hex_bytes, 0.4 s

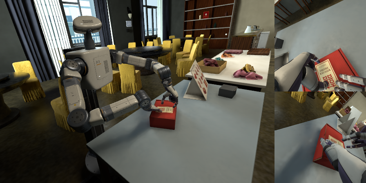R 33 528 744, -2 100 -5, 48 5 88, 31, tips 56 104 74, 27 143 97, 2 156 99, -18 145 98, -40 123 85. L 170 470 825, -36 93 9, -92 -37 13, 41, tips 15 -11 124, 15 -91 124, 6 -43 74, -10 -41 64, -22 -39 59. Base. Camera 597, -3 40 92, 100 8 0

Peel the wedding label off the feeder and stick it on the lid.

800800800800800800D6480080080080080080080B7F080E8008008008008008008097DB7ED8008008009B48008008007F681080480080080080080D80C800800800800800800
